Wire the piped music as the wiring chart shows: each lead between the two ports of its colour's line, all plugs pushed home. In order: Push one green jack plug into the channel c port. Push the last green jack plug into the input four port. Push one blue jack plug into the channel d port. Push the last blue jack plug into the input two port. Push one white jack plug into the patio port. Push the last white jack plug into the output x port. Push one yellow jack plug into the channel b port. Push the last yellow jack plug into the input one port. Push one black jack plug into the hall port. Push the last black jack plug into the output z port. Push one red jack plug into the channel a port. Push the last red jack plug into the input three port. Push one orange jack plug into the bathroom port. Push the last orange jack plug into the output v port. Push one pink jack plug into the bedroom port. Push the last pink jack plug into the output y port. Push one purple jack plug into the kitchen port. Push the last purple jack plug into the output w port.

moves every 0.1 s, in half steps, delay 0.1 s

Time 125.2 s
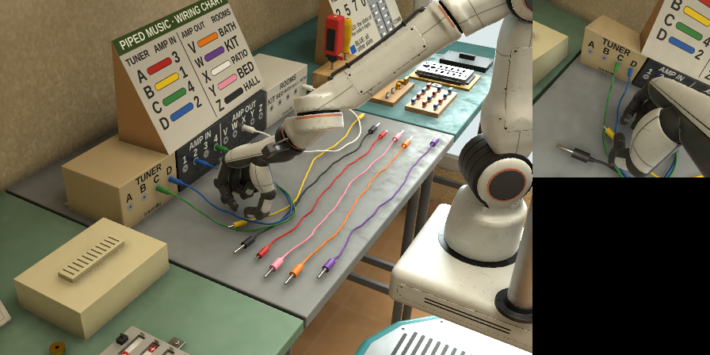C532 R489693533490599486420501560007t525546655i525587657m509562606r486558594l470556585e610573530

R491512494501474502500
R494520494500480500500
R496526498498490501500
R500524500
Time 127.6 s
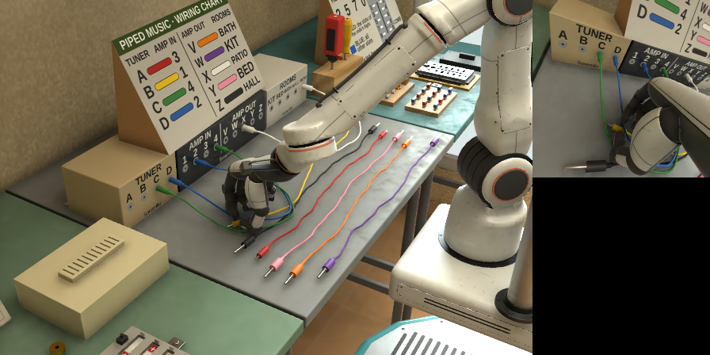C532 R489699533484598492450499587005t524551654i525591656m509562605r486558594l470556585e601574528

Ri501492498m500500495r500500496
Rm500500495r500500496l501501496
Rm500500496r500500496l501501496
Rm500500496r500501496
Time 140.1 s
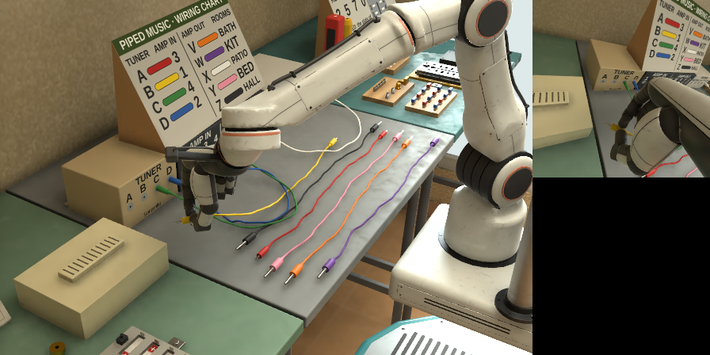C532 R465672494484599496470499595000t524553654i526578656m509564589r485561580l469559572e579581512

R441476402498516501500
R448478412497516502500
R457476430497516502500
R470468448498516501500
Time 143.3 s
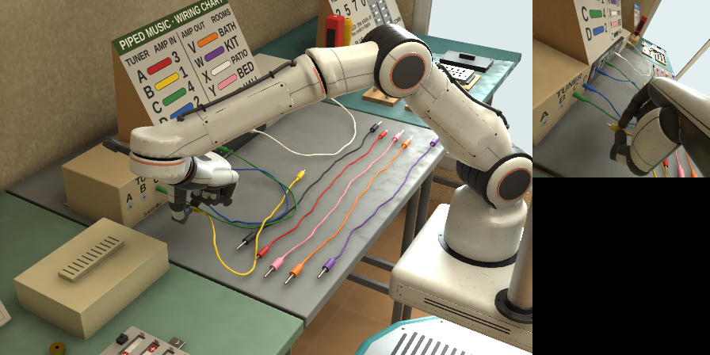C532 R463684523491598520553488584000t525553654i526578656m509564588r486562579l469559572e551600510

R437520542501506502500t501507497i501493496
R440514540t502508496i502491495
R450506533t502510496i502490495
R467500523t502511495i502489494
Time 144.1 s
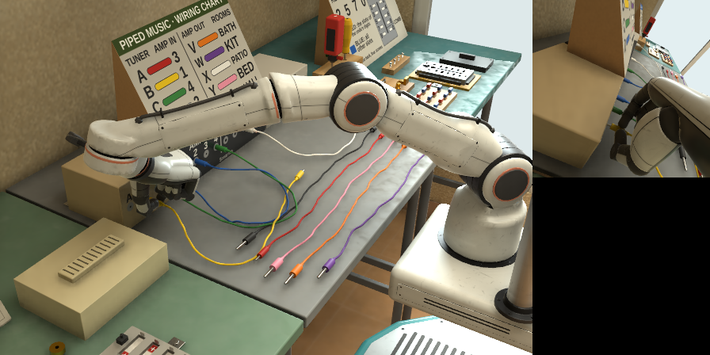C532 R447687534492598520556488582000t525553654i526578656m509564589r486562579l469559572e538616513

R501498502t501504498i501495497
hold
Rm500500501
Rt501505498
R501498502t501509496i501492495r500499500
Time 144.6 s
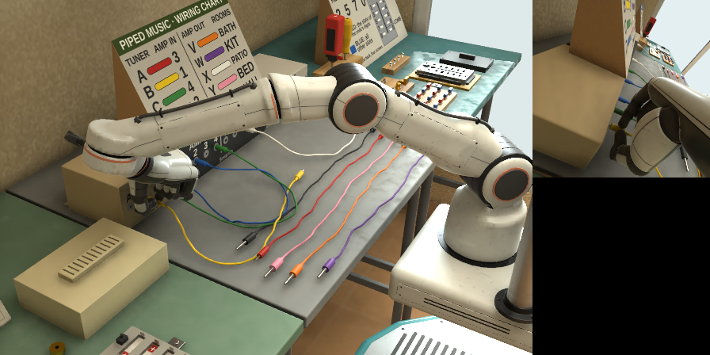C532 R446687534491598520556488582000t525552654i526578656m509564589r486562579l469559572e538616513

R499498503t502510496i502490495
R498498504
R496498505t502512495i503488494r500501500
R494496506t502514493i503486492
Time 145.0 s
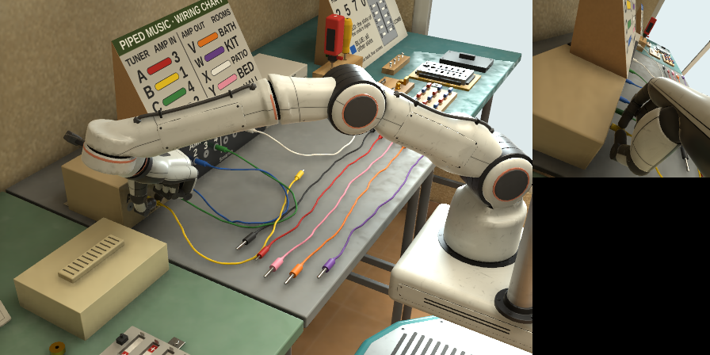C532 R446687534491598520556488582000t525553654i527578657m509564589r486561580l469559572e537617513

R493496507t503516492i503484490
R493498507t502518490i502481488
R492498510t504521489i505479487
R489498512t504522488i505478486
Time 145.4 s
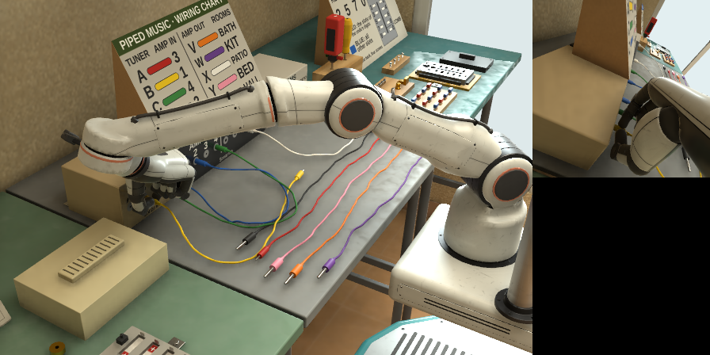C532 R444687535491598520556488582000t524554654i526578657m509564589r486561580l469559572e536619513

R489498512
R490498511
R495498508
hold
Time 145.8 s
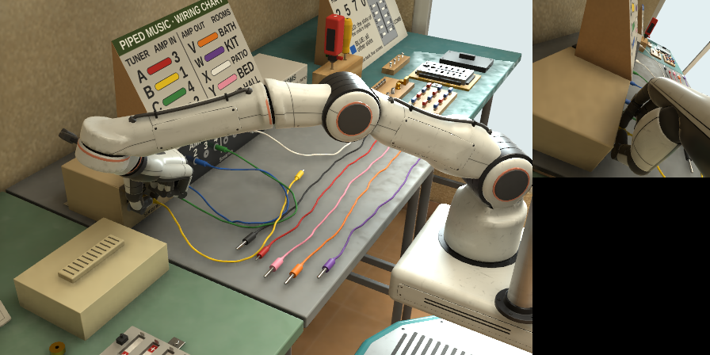C532 R443687535491598520556488582000t523554654i526578657m509564589r486561580l469559572e535621514

hold
R499498506t503514493i503485492
R502498503t501503498i501496498
Rt500499500i500501500
R501498502t500499500
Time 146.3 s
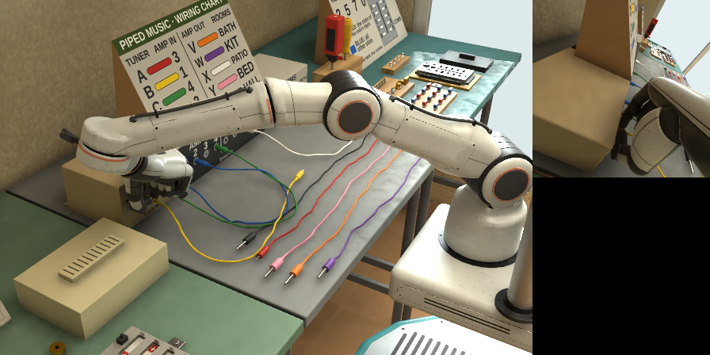C532 R443687536491597520556488582000t523553654i526579657m509564589r486561580l469559572e536620514

Rt500498500i500502500
R506496501t500497500i499502500
R517480497500502500500t501493501i499508500m500499504r500499502l500499502
R530462495500506500500t501494500m500499508r500500505l501496504
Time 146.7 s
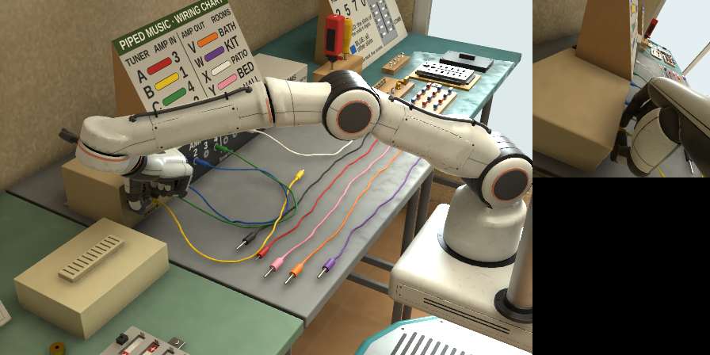C532 R444686535491598520556488582003t523549654i525583657m509564590r486561580l469559573e537619514

R556462510498520501500t501497500i500504499m500499508r500499506l500499506
R581476532497538502500m499500508r500495507l501499504
R598490547497550502500i500499500m499499507r500496506l501499507
R605496555496556500500m500500503r500499506
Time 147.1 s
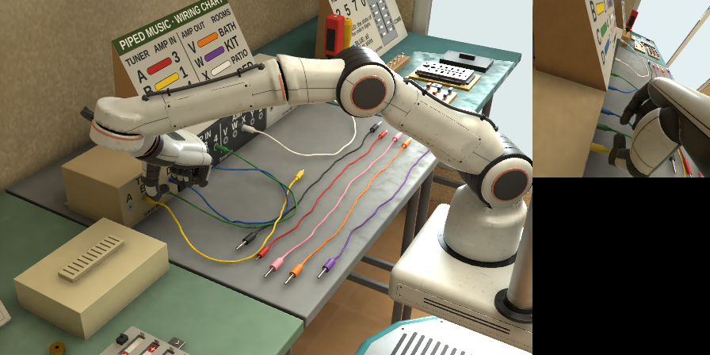C532 R457680539493598521571490570008t524546654i525587656m509563600r486557588l469557578e541610516

R608502560496558500500m500500503r500500503l501499504
R605504559496558500500m500500503r500500503l500500502
R607508558496560500500l500500501
R608510560497560502500
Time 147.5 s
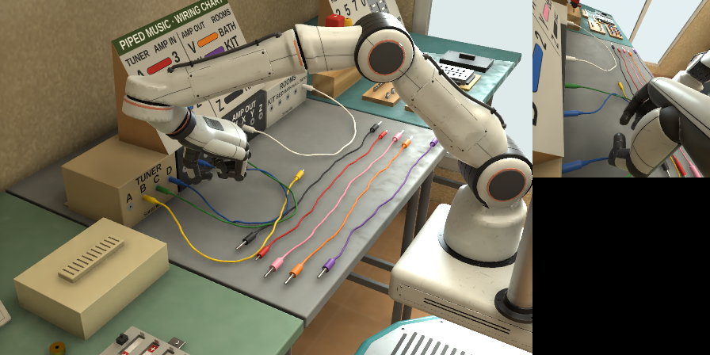C532 R482681553499598519595495530007t524546654i525587657m509562605r486557593l469555584e553596528

R607510558497558502500
R603510556498556501500
R594512552498552501500
R585514546498546501500
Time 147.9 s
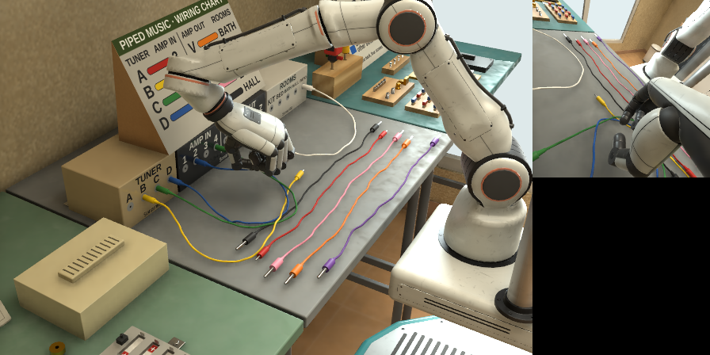C532 R501684563502598518600499494007t524546654i525587657m509562605r486557594l470555584e562589535

R575512541498540501500
R561512533498534501500
R544518525500524500500
R528522515500514500500
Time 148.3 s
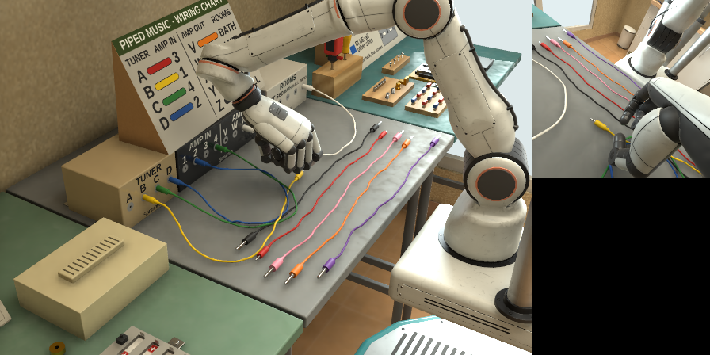C532 R516688572505599516594501465007t524546654i525587657m509562605r486557594l470555584e571584542

R514514508
R507504503500502500500
hold
hold
R505512508499502498500
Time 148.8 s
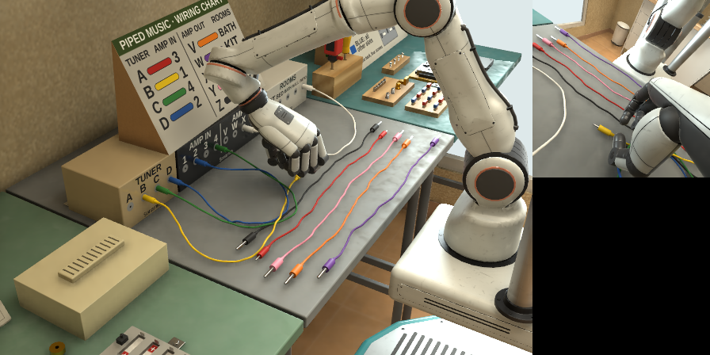C532 R518690572506599516592501462007t524546654i525587657m509562605r486557594l470555584e571584543

R511528517500506500500
R513536518500506500500
R512532511
R507528507
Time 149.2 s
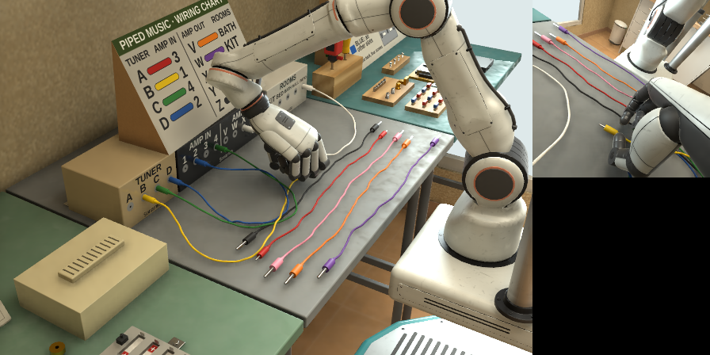C532 R520695575507598516591500459007t524546654i525587657m509562605r486557594l470555584e570585545

R502520503
hold
Rt500500501
Rt500504501i500496501
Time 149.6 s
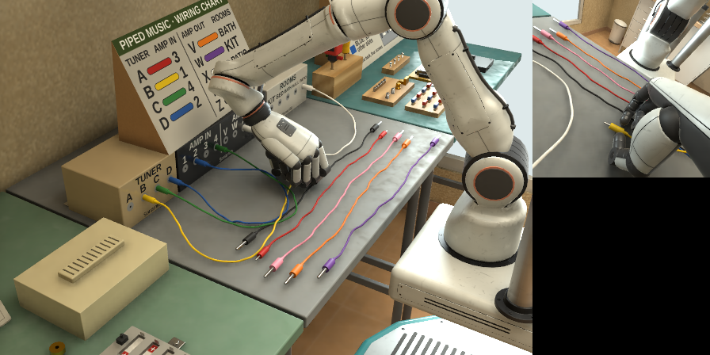C532 R520699576507598516591500459007t524546654i525587656m509562605r486557594l470555584e568586545

hold
Ri500496501
Rt500502501i501496501
Rt500502501i501496501
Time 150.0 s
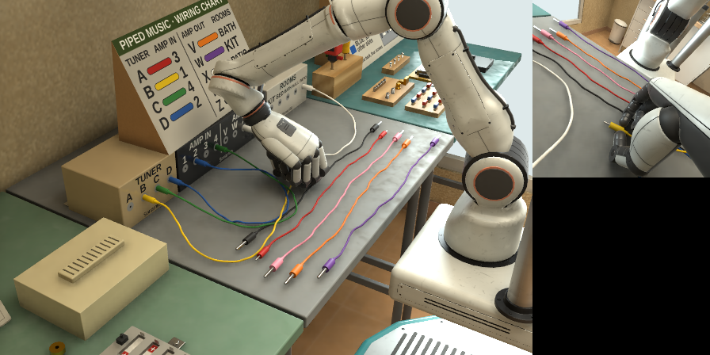C532 R520699576507598516591500459000t525551654i526582656m509562605r486557594l470555584e568586545

Rt500503500i500496500
R503506501t500499500i500499500
Rt500502498i500497498m500500497r500501497l501500498
Rt501505497i501495497m500499495r500500496l501501496
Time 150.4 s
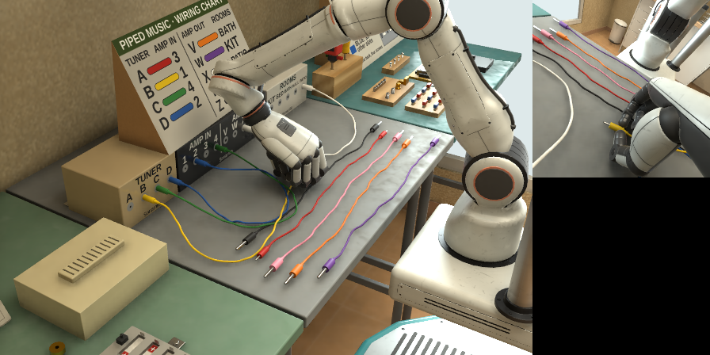C532 R520699576507598516591500459000t525551654i526580656m509562605r486557594l470555584e568586545

R501504502500500500500m500500495r500500496
Rt501506498i501494498m500500495r500500496l501501496
Rt500506499m500500496r500500496l501501497
Rm500500496r500501496l500501497
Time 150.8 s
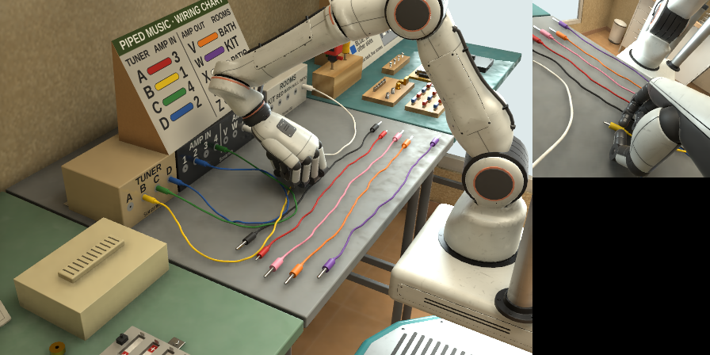C532 R520699576507598516591500458000t525552653i527579655m509562598r486557588l470557579e568586545

Rm500500496r499501496l500501497
Rm500500496r499501496l500501497
R501494497t501509497i501491496m500500496r500501496l500501497
R499474494t501510496i502490495m500501497r500501497l500501497
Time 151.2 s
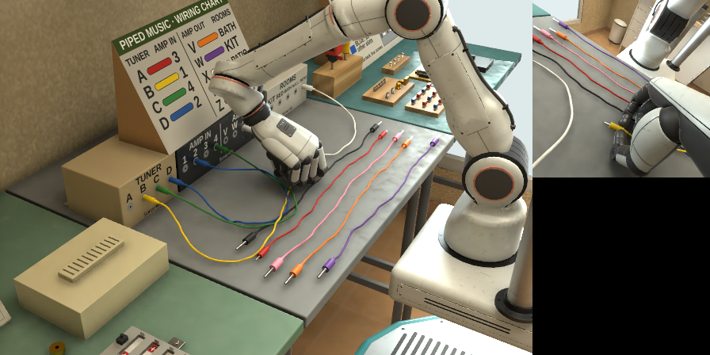C532 R520699576507598516591500459000t525553654i526579656m509562592r486558582l469558574e568586545

R489458486500488500500t501512495i502489494m500501497r500502498
R477450474500470500500m500502498
R467456466500454500500i502488494r499502499
R462464462502446499500r499502499
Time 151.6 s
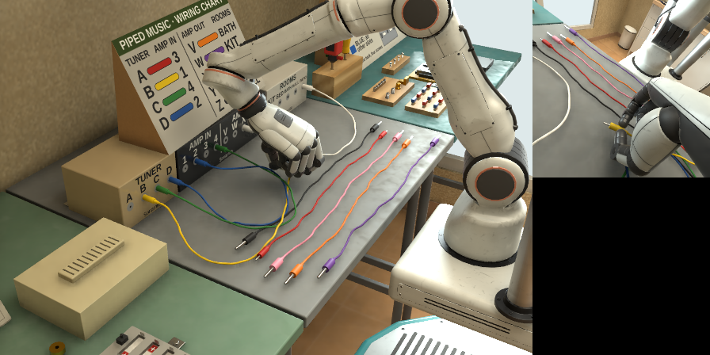C532 R516691572505599516596500472000t524553654i526578656m509564589r486560580l469559573e570585542

R456470459502440499500
R456478459502440499500
R458484463501440502500
R458488463501440502500
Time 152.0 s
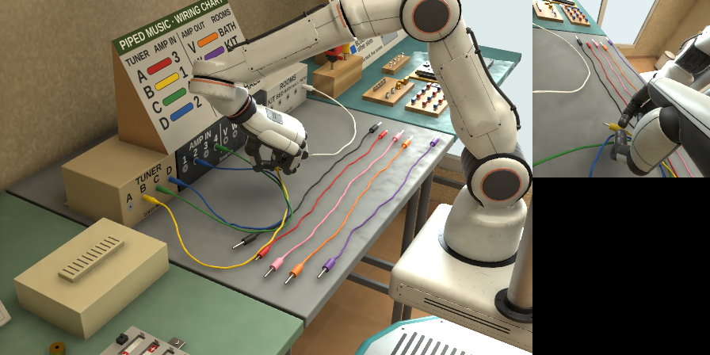C532 R505685563496599517597500522000t524553654i527578656m509564589r485561580l469559572e572583533

R458488463500440500500
R459488464500442500500
R461488468501444502500
R464488468501448502500
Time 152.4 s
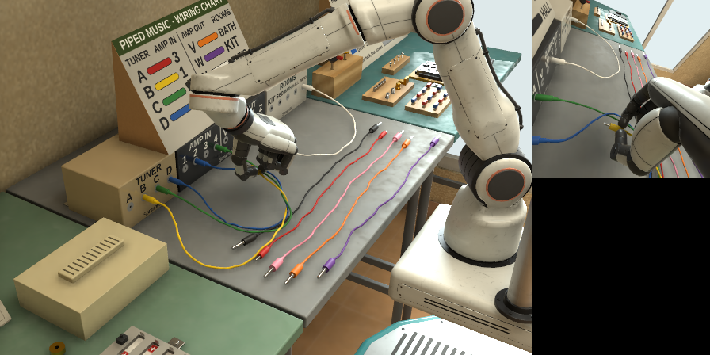C532 R495683555490599514578499562000t524553654i527578656m509564589r485561580l469559572e575581528

R467490473499456503500
R470492479499462503500
R474496488501470502500
R476504496501480502500
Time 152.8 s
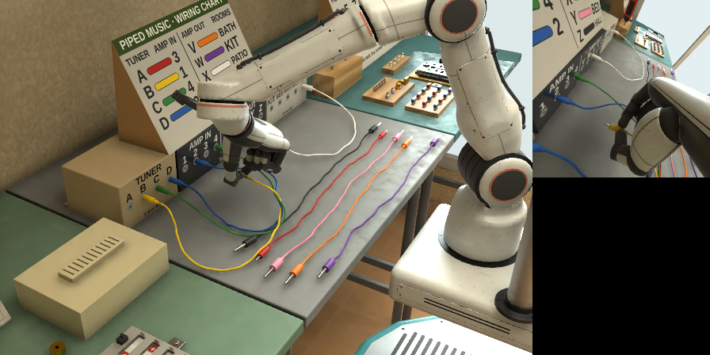C532 R489682550487599510558500581000t524553654i527578656m509564589r485561580l469559572e577580526

R481508500498488501500t502510496i502490495
Rt501506497i500494497m500500499
Rt501505498i500495498r500501499l500500499
hold
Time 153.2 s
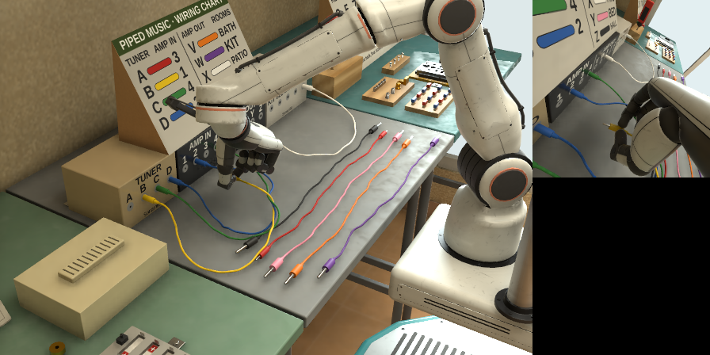C532 R485683550486599509552500585000t524553654i526578656m509564589r485561580l469559572e576581525

R501498502501500502500r500500499
Rm500500501l501500500
hold
R503498501
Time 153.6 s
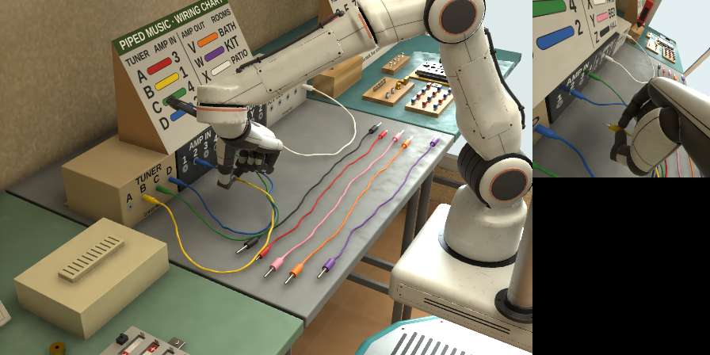C532 R485683550485598509552500585000t524552654i526578657m509564589r486561579l469559572e577580525

R491502508500502500500
R467510523500506500500
R448518534500510500500
R438520541501512502500t501506498i501493497
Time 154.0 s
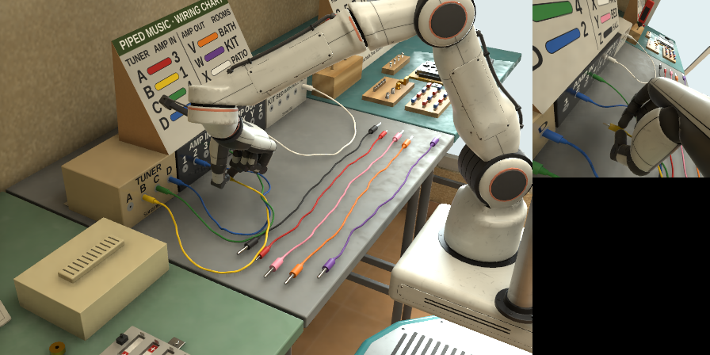C532 R480684553486598510555500584000t524553654i526578657m509564589r486561579l469559572e573582526

R442514539499508503500t501507497i502492496
R450506533499504503500t501509496i502491495
R464500525t501510495i502490494
R477498516t502512495i502488494
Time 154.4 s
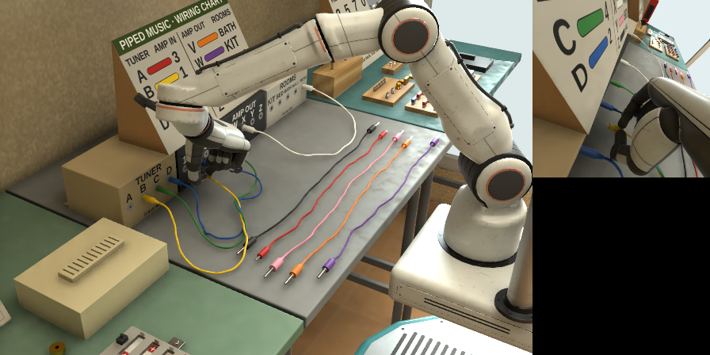C532 R468687560486598510559500580000t524553654i526578657m509564589r486561579l469559572e560590528

R486498511t502513494i502487493
R491498508
R494498506
hold
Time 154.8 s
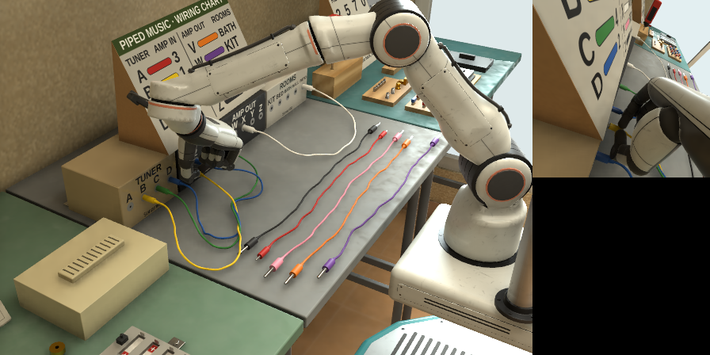C532 R465687562486598511559500580000t524553654i526578657m509564589r486561579l469559572e557592528

hold
R501500502
hold
hold
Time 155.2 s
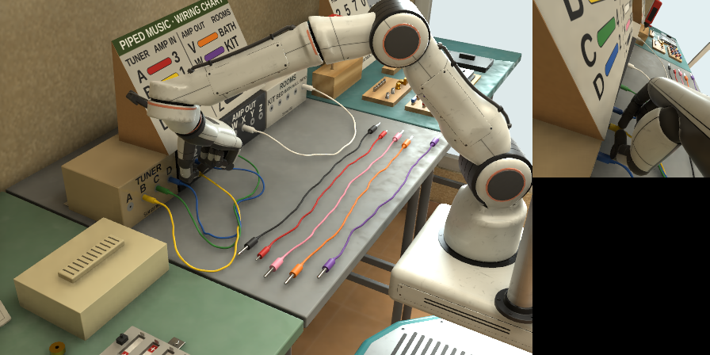C532 R465687562485598511559500581000t524553654i526578657m509564589r486561579l469559572e557592528

R499500503t502516492i503485491r500500501l500500501
R498500504t504522488i505478486
R497498507t504523487
R497498507i505477485l501500500
R494498509t504524487r500500499
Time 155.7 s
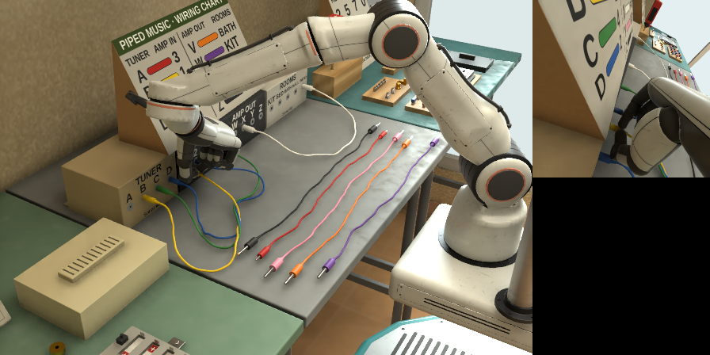C532 R464687563485598511559500581000t524553654i526578657m509564589r486561580l468559572e556593528

R494496509
hold
R497498507
hold
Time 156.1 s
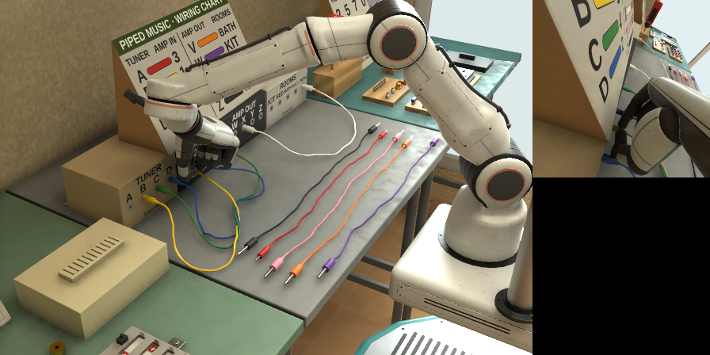C532 R464687563485598511559500580000t524554655i526578657m509564589r486561579l469559572e556593529

hold
hold
R499498506t502516492i503485491
R500498504t501504498i501496498
R502500503t500499500i500501500
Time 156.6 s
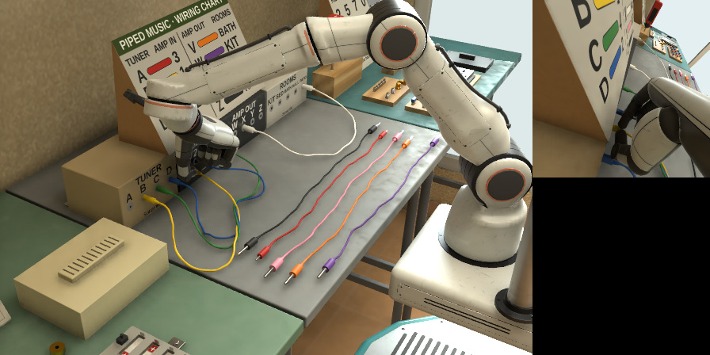C532 R463687563485598511559500580000t523553655i526578657m509564589r486561579l469559572e556593529

R503500501t500498500i500502500
R504500500500500500500t500498500i500502500
R507500500t500498500i499503500
R512500497t500497499i499505500
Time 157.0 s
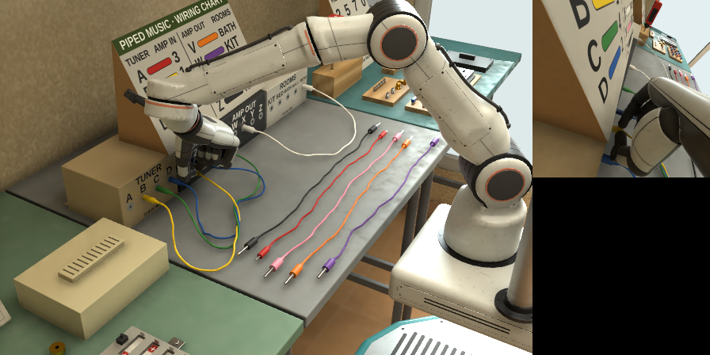C532 R464687563485598511560500580000t523551655i526580657m509564589r486561579l469559572e556593529

R515498493
R514498492500498500500t500499500i499504501
R512498493500494500500t501504501i500497500m500498516r500496514l501496513
R513500494497490499500t501506500i501495499
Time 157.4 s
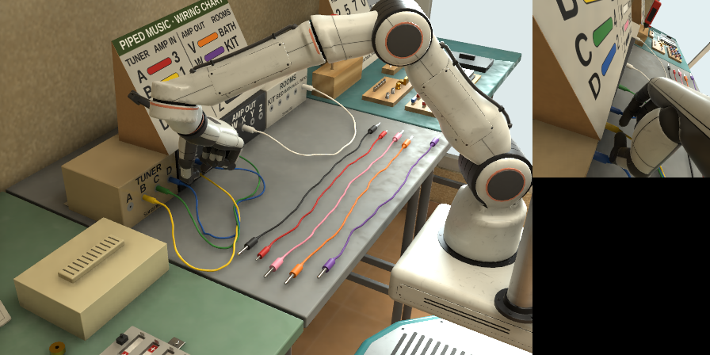C532 R466687562485598511558500582002t524549655i525583657m509562594r486559583l469557576e559591528

R511500495497486499500t501506500i501494499r500498511l501498509
R508498497i501495500
Rt500503500i500495500
R501496502t500503500i501495500
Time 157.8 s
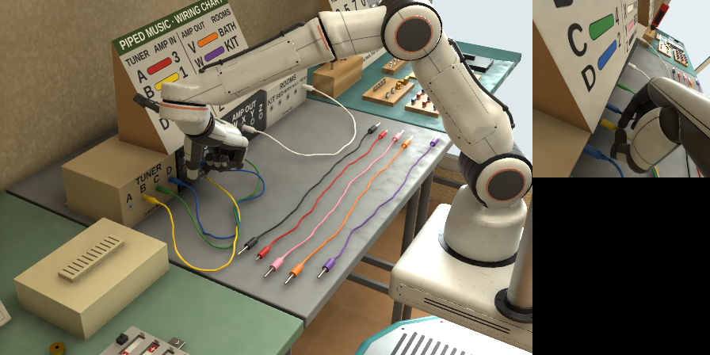C532 R468687561485598509552500585000t525555655i526578657m509562605r486557594l470555585e561589528

R499496503t500504500i501495499
R496494505t500505499i500500499
R494494506t501501499i500498499
R493494507t501504497i500495497m500500499r500500498l500500499
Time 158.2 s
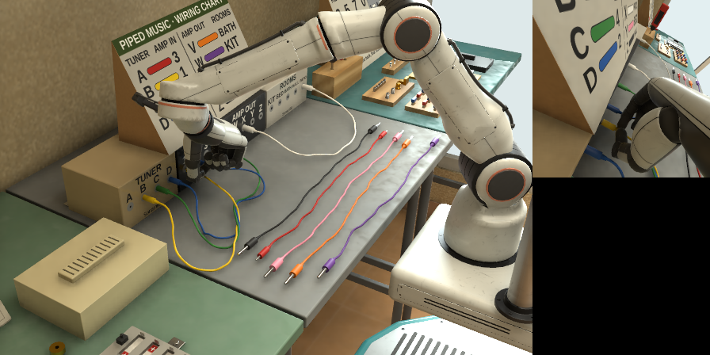C532 R467687561485598509553500585000t523557656i526576657m509562605r486557594l470555585e561589528

R491496508t502505497i501493497m500499495r500500496l501500496
R491496508i501493497r500500496
R487496510t502507496i502492496m500500495r500500496l501501496
R486494511t502508496m500500495r500500496l501501496
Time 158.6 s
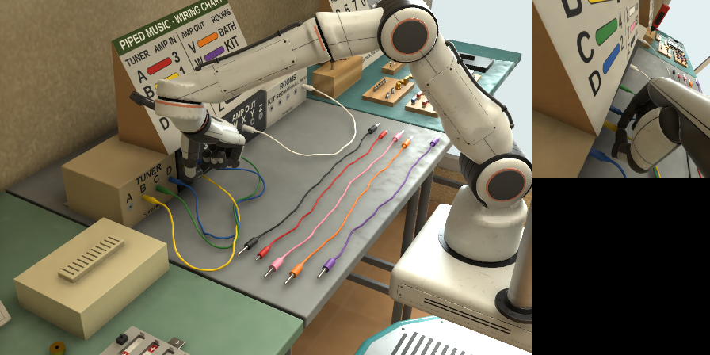C532 R466686562485599509553500585000t524556655i526576658m509562600r486557589l470556580e560590528

R486496511i502491495r500500496
R489496509m500500496r500501496l500501497
Rt502509496m500500496r500501496l500501497
hold
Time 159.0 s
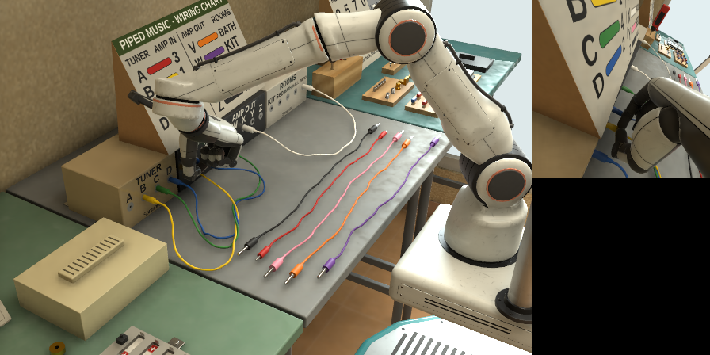C532 R465686562485599509553500585000t524556655i526576658m510562594r486558584l470557576e559591528

Rm500501496r499501497l500501497
Rt501506496i501493496m500501498l500501498
R493496507t500502499i500497499m500500501r500500501l500500501
R498496504t500499500i500501500
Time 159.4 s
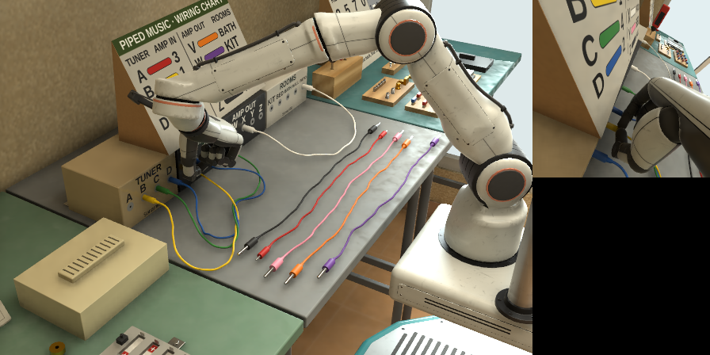C532 R465686562485599509553500585000t523556655i526576658m510562591r486558582l469558574e559591528

R499496503500498500500t500498500
R504494502t500497500i500502500
R515478498t500497500i500503500
R528464496500504500500t500495500i499507500m500500503r500500502l501499502
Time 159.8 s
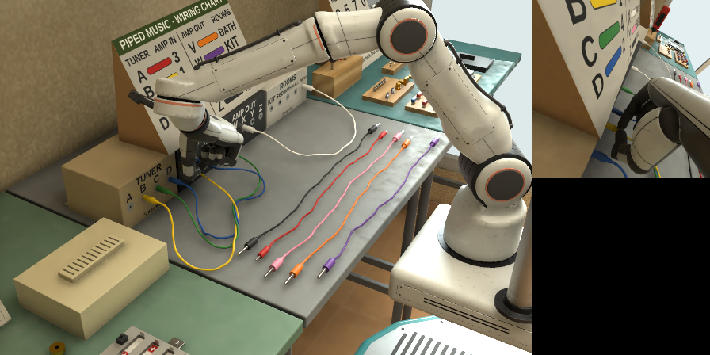C532 R466685562485598509552500585000t523554655i526578658m510562593r486558583l469558575e561589528

R553466514502516499500t501492499i499509499r500499503l500500504
R577478537503530498500t501494499m500500503l500500504
R593492558504540495500m499500509r500500503l500500504
R597500565503544493500r500500503
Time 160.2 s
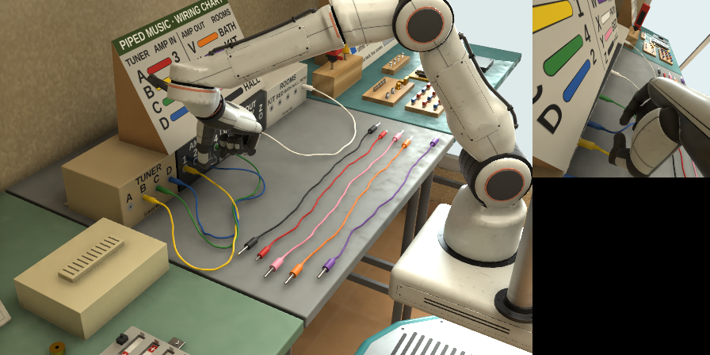C532 R478680567487598513565499576006t524546654i525587657m510562596r486557586l469557579e566586530

R598504571503546493500m499500507r500500503l500500502
R598504571505546492500r499500503l500500502
R601506571505548492500r499500503
R600508570504548491500r500500503l501499502
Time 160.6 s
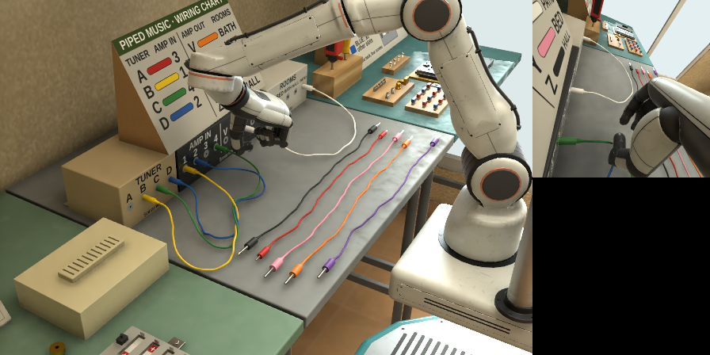C532 R502681584496598518588494547007t524546654i525588657m508561605r486557591l469557583e572583536

R601508571502548492500r500500503
R599510572502548492500
R599510572502546492500l500499501
R599512572501546490500
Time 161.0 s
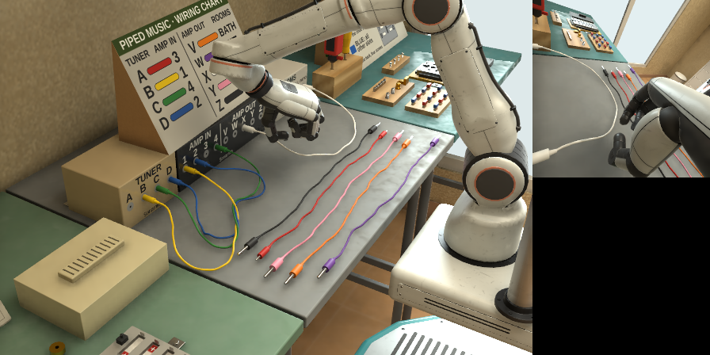C532 R520682597506598519598491519007t524546654i525588657m508561605r486557594l470556584e574582542

R600510574501548490500
R598510574502548492500
R599508572500546493500
R596508570499544491500
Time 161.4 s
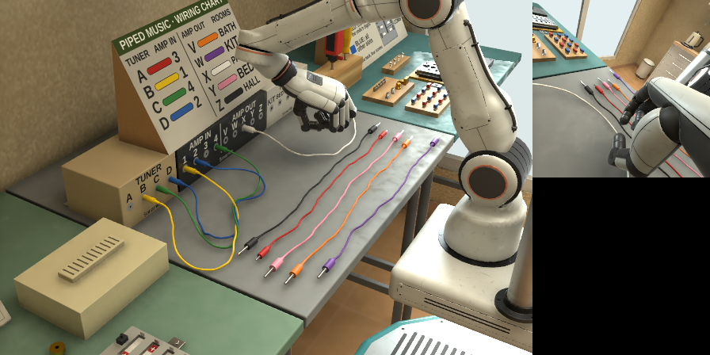C532 R544684614517598514597485481007t524546654i525588657m508561605r486557594l469555585e577584554

R589508567499542491500
R579506559499536494500
R568506549500532496500
R556508541500526496500
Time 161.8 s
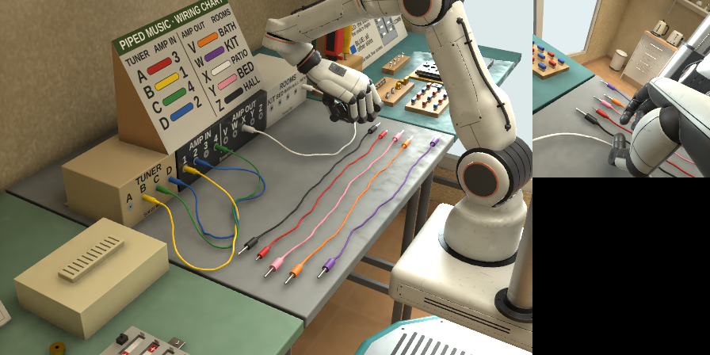C532 R561686626524597506587481455007t524546654i525588657m508561605r486557594l469555585e579587565

R541516528500518496500
R525518517501510497500
R511512507
R503504501502502499500
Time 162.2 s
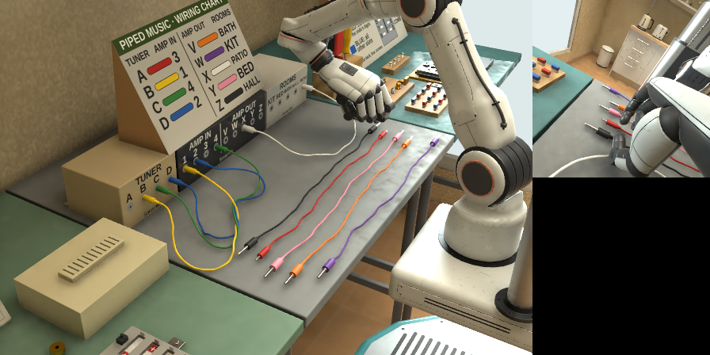C532 R567689631526596503582479447007t524546654i525588657m508561605r486557594l469555585e579590570

R502500499
R502498499
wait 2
R501498497
hold
